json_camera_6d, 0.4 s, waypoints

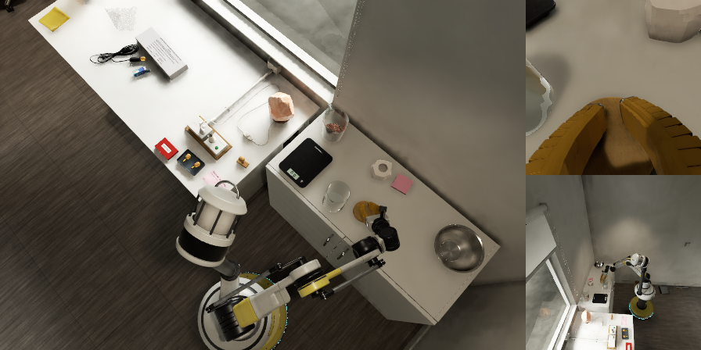R 464 137 1642, -9 -42 90, 98 -18 1, 16. Camera 1649, -5 -34 -94
{"arm": {"position": [0.464, 0.137, 1.642], "rotation": [-0.159, -0.889, -0.430, 0.983, -0.181, 0.011], "gripper": 0.016}}

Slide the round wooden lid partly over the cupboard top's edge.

{"arm": {"position": [0.494, 0.278, 1.593], "rotation": [0.003, -0.905, -0.426, 0.997, 0.034, -0.065], "gripper": 0.016}}
